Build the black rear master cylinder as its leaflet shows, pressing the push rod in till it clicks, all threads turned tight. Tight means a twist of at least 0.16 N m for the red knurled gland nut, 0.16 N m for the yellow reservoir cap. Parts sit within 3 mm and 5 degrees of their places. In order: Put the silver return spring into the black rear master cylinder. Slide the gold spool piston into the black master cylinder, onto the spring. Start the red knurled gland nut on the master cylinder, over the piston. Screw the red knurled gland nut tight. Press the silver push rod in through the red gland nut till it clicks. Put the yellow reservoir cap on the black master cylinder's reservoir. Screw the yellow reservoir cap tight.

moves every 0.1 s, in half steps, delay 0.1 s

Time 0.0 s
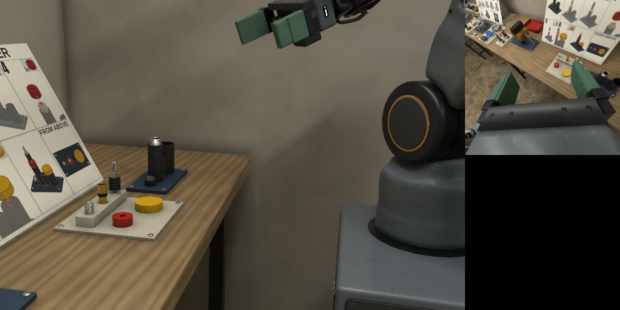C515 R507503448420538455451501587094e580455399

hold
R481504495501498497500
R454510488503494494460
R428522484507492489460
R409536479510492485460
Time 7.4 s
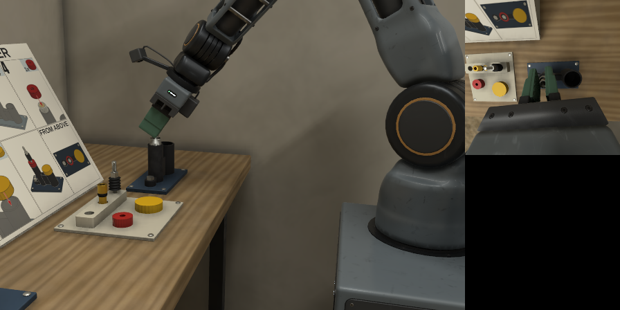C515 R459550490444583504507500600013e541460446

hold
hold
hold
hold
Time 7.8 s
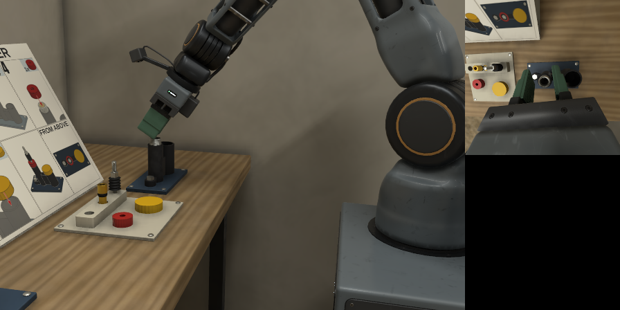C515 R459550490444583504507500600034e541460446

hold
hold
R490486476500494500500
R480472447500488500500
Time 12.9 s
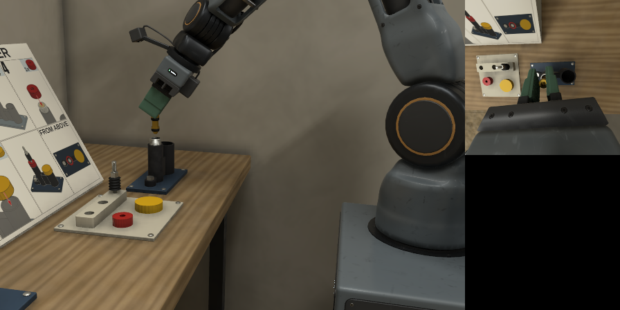C515 R459541490444583504506500600015e544458443

hold
R499504498
R499510498
R500512500
R500510500
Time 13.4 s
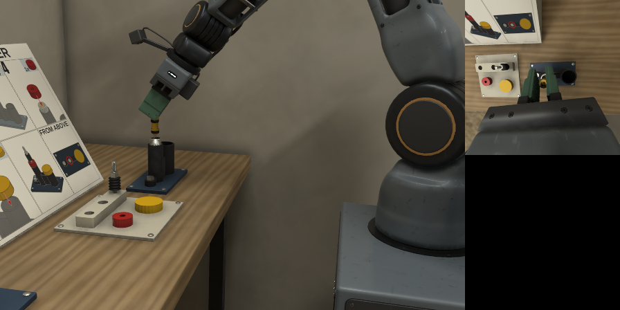C515 R459542490444583504506500600015e544458443

R500510500
R500512500
R500512500
R500510500
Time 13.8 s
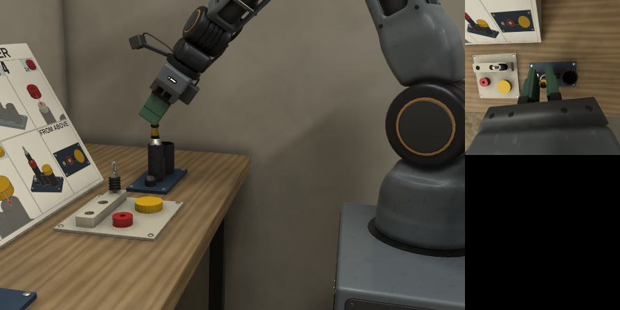C515 R459545490444583504506500600015e543459444

R500510500
R500512500
R500514500
R500514500
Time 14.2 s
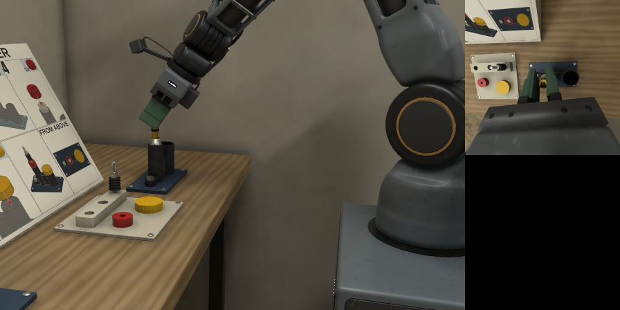C515 R459546490444583504506500600015e542459445

R500514500
R500512500
R500512500
R500514500
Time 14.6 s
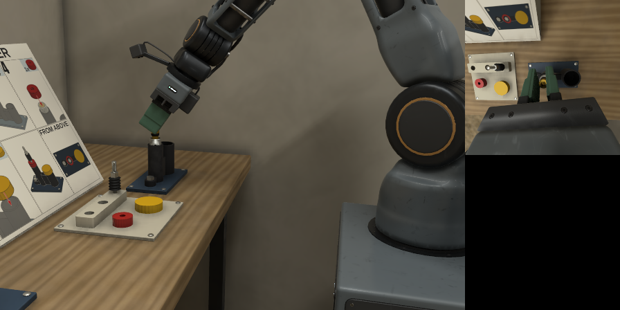C515 R459549490444583504506500600015e542460445

R500514500
R500512500
R500510500
R500506500
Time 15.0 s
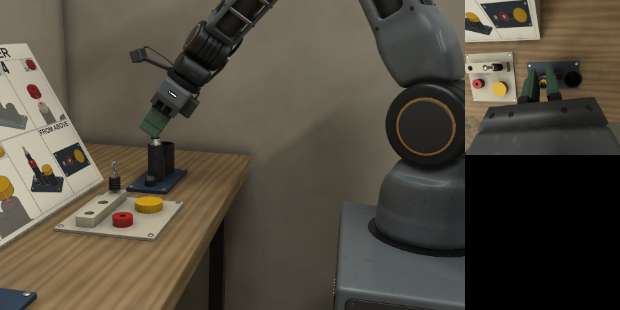C515 R459551490444583504506500600015e541460446

hold
hold
R500502500500500500510
R500502500500500500508
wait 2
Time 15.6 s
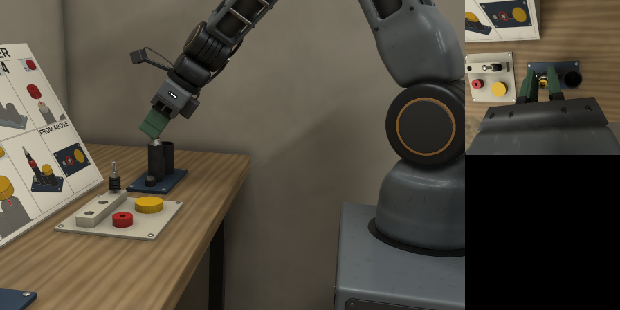C515 R459551490444583504506500600024e541460446

R497496499
R498486501
R498480501
R497478499
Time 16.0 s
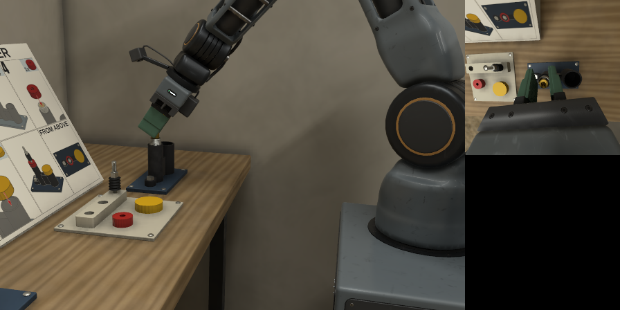C515 R459549490444583504506500600023e541460446

R496482500
hold
R500498500
hold
